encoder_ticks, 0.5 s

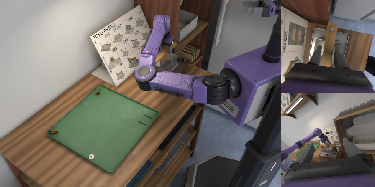R joints 147 112 62 142 115 44 -24, 404 -208 378, 60 80 -7, 78 -60 -18, 94. L joints 76 42 113 92 54 102 -49, 575 138 132, 15 -30 -94, -90 -43 -1, 42. Torso joints 700. Base. Camera -496 880 1055, 63 -34 -70, -47 -88 0
3715,3321,2757,3660,3351,2548,1778,94,2914,2526,3338,3100,2657,3214,1491,42,700,0,0,2048

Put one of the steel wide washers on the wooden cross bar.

3715,3321,2757,3660,3351,2548,1778,94,2955,2539,3345,3110,2660,3250,1518,42,700,0,0,2048
